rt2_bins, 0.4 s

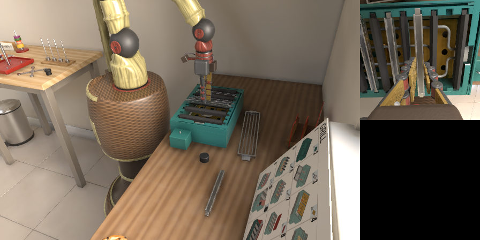R 280 -285 915, 0 0 -100, -68 -73 -1, 15. Base. Camera -136 -1169 1458, 27 79 -55, 93 -36 -6

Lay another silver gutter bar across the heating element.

0 128 128 121 128 128 128 239 128 128 128
